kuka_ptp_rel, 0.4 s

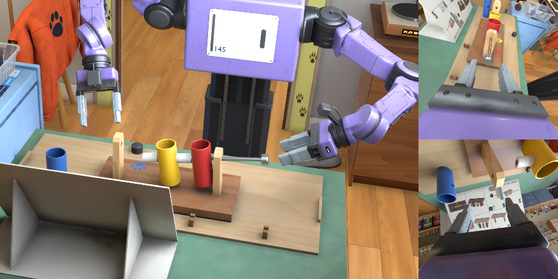R joints 164 37 3 113 -34 -23 18, 571 -302 205, 58 22 -79, -12 98 18, 73. L joints 72 52 111 81 110 84 -94, 572 155 181, -1 -86 -50, -100 0 3, 50. Torso joints 768. Base. Camera 1998 94 1066, -85 -7 -52, -13 99 7

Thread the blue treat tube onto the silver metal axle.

R: PTP_REL {A1 -8.43, A2 -7.52, A3 -0.53, A4 -15.06, A5 19.14, A6 -18.47, A7 19.53}
L: PTP_REL {A1 -0.07, A2 -0.34, A3 -0.17, A4 -0.63, A5 0.03, A6 0.23, A7 -1.13}
